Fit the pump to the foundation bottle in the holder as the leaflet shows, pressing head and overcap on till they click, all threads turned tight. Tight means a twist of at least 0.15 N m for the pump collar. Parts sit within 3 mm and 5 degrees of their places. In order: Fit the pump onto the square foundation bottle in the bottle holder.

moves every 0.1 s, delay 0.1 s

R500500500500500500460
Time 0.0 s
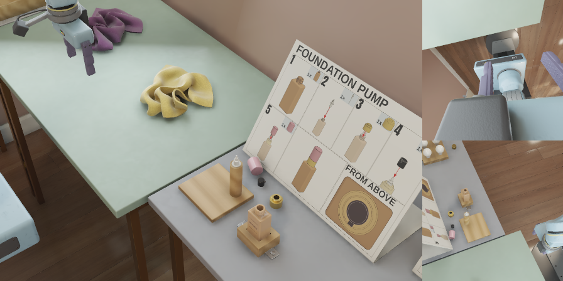C543 R423679508499600499561500420072e370593457

R506502498500500500460
R514505494500500500460
R526509490500500500462
R536512486
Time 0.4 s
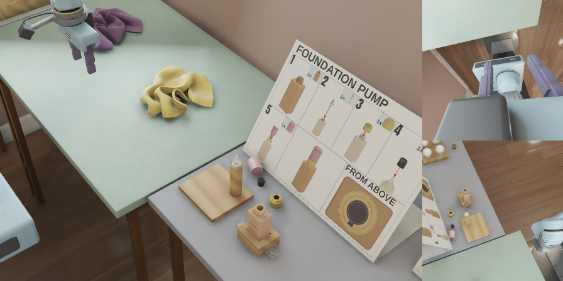C543 R428680507499600499561500421045e371593458

R542514483
R545515481
R546515481
R546516482
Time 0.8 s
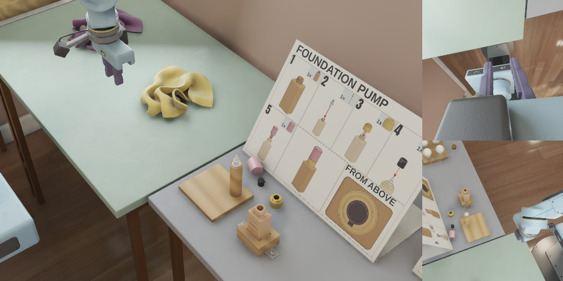C543 R446687499499600499561500421026e382596463

R545515482
R546515481
R546516481
R547516481
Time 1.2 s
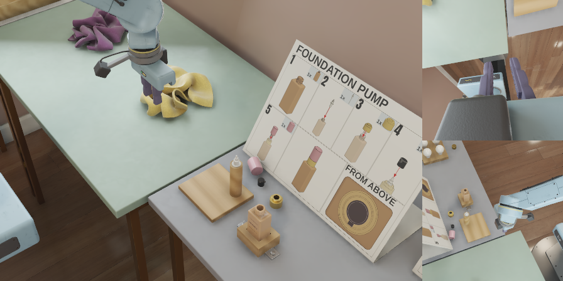C543 R467694490499600499561500421026e397601468

R546515482
R546515481
R545515482
R545515482501500499500
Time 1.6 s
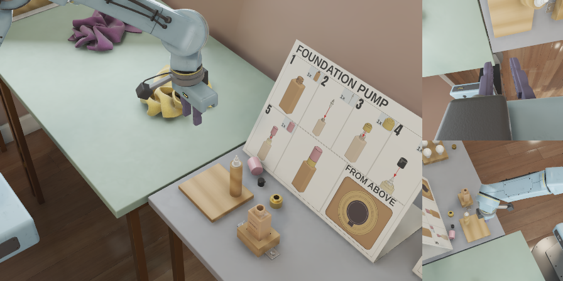C543 R487701482499600499561500421026e414609469

R544516482
R540516483
R532517488
R519516493
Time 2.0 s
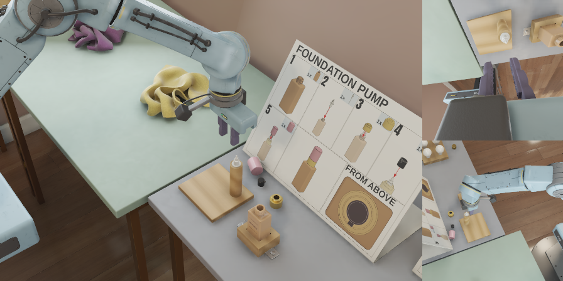C543 R505708474499600500561501421026e430621467

R507511498
hold
hold
hold
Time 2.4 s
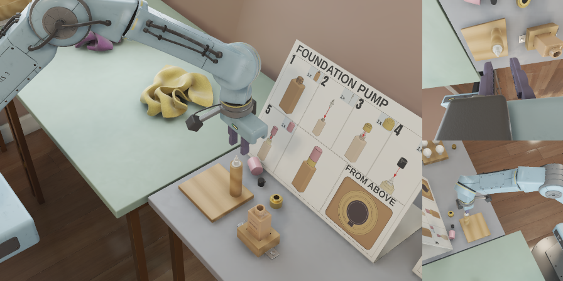C543 R509712473500600500561500421026e435626467

R499508499
R499516498500501499500
R500521498
R500521499
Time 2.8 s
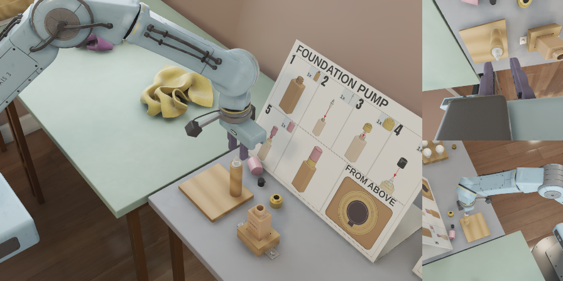C543 R508716473500600500560500420026e435626467

R500517499
R501512498
R501506499
hold
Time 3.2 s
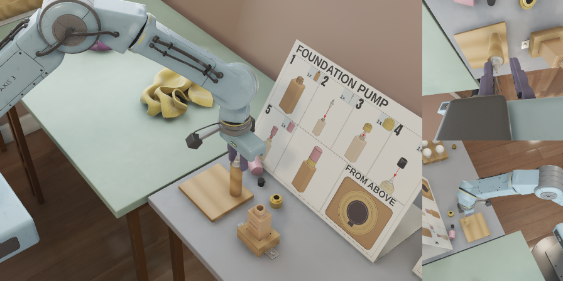C543 R509723472500600500560500420026e438629467

hold
R500500500500500500474
hold
hold
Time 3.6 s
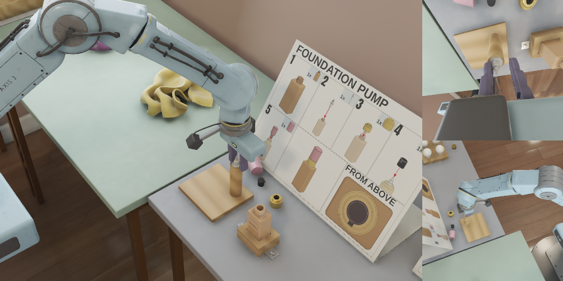C543 R509723472501600500560500420021e438629467

hold
hold
hold
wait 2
R500492500
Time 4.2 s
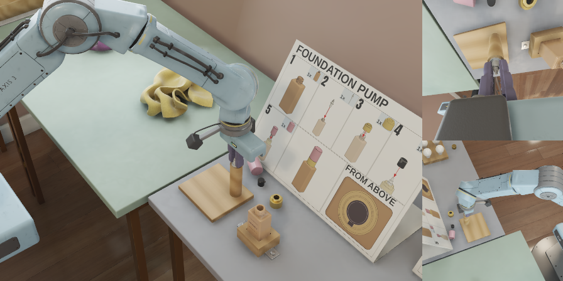C543 R509723472501600500560500420010e438629467

R500483500
R499473500
R500467500
R500463500
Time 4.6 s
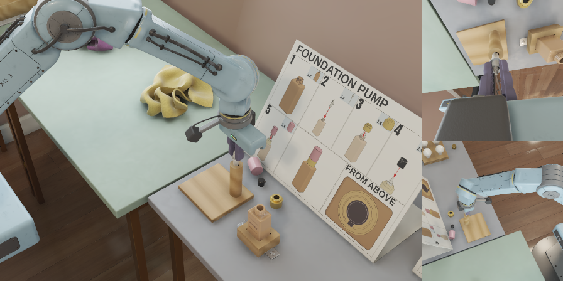C543 R509716472501600500560500420010e436627466

R499465500
R500467499
R501473497
R505484486
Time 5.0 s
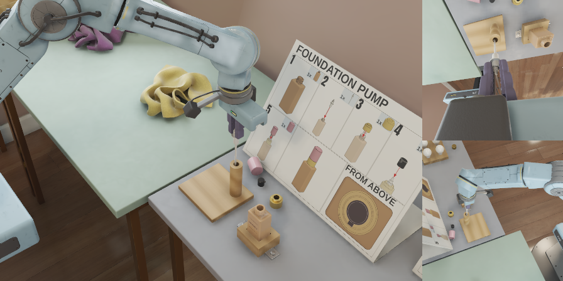C543 R508701472501600500560500420010e431622465

R510494473
R515498460
R517498453
R517499452
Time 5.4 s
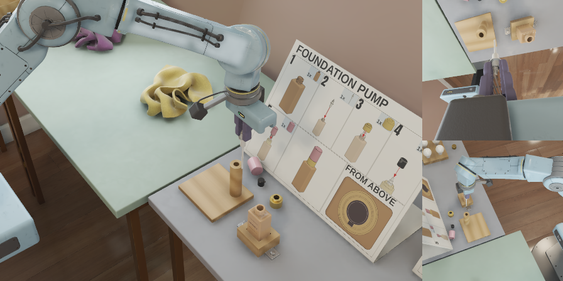C543 R512696464500600500560500420010e433623460

R516501456
R511504470
R506508482499500500500
R503506493
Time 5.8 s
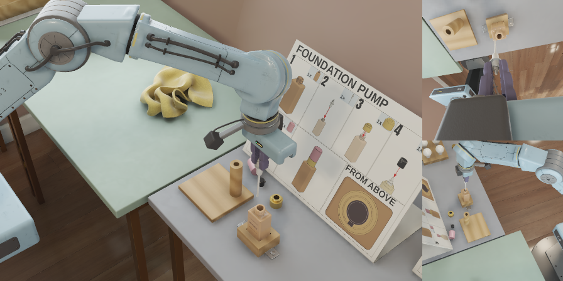C543 R519697443500600501560500420010e439628451

R501502498
hold
hold
R500509501
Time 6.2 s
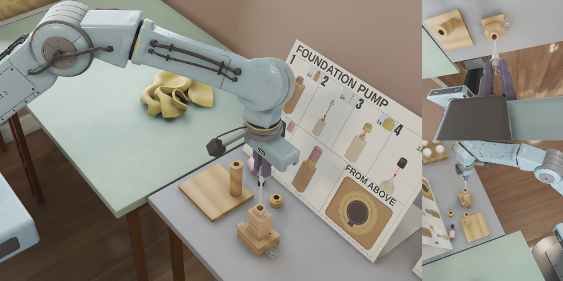C543 R520698441500600500560500420010e440629450

R501518501
R501528501
R500532500
R500532500
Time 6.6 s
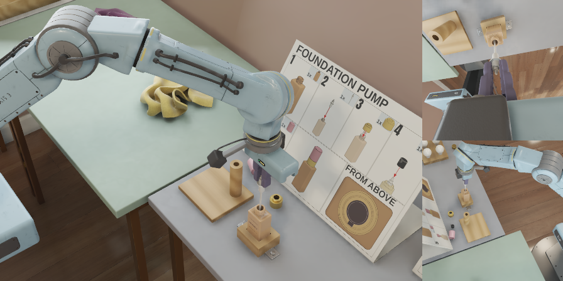C543 R520707441500600500560500420010e441631450

R500528500
R500523500
R500518500
R500515500
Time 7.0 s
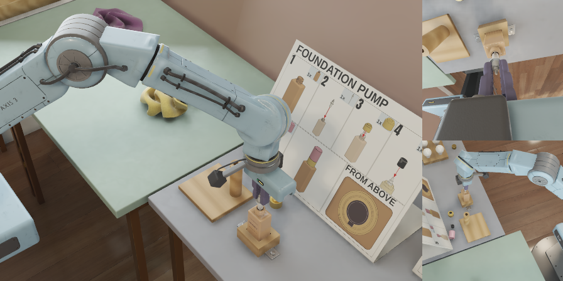C543 R520719441500600500560500420010e444635450

R500513500
R500508500
hold
hold
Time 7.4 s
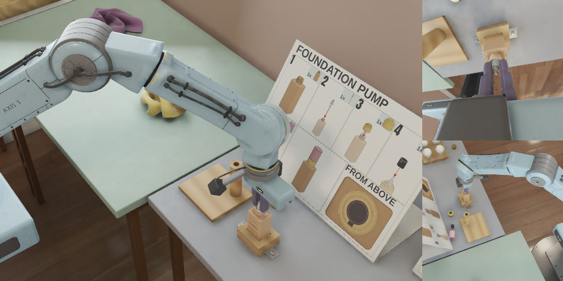C543 R520723441500600500560500420010e446637450

R500500501500500500510
hold
hold
hold
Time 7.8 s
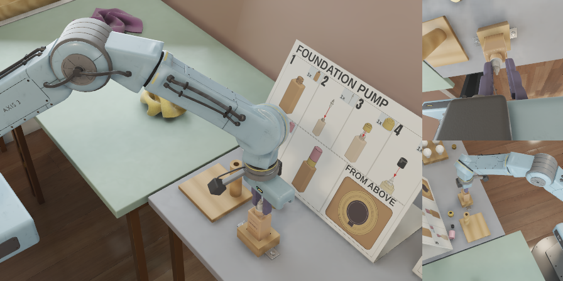C543 R520723441500600500560500420020e446637450

R500496500
R499490501
R499484501
R499482501
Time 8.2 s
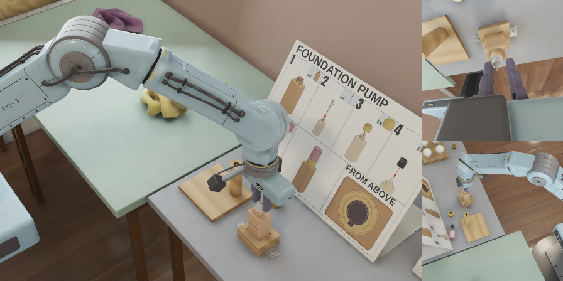C543 R519720442500600500560500420020e445636450

R501488505500499500519
R504501512500496500500
R507514521500492500500
R510522528500489500500
